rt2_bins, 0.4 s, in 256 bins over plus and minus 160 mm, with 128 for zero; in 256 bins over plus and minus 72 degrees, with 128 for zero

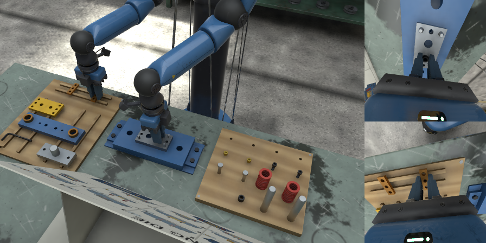R 350 -349 14, 0 0 -100, 13 99 0, 17. L 505 -68 37, 1 9 -100, -99 14 0, 17. Base. Camera 1111 138 842, -64 -14 -75, -22 98 1

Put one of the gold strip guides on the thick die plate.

0 128 128 128 128 128 128 255 128 128 129 128 128 128 180 128 128 128
